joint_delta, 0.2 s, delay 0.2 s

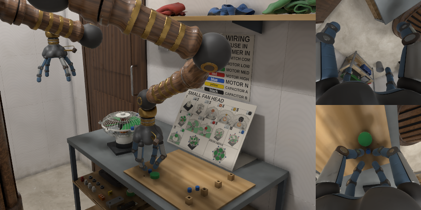R joints 46 71 -130 108 55 -62 -25, 501 -176 43, 0 0 -100, -22 98 0, 42, tips 0 -31 179, 31 0 179, 0 31 179, -30 0 179. L joints -18 70 87 106 -71 -98 3, 561 560 324, 0 0 -100, 0 -100 0, 195, tips 0 110 179, 110 0 179, 0 -110 179, -110 0 179. Torso joints 537. Base. Camera -330 -930 634, 73 62 -28, 64 -77 -1

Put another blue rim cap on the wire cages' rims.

R497487493481492509495500t500500501i500500500m500500500r500500500 B500500500
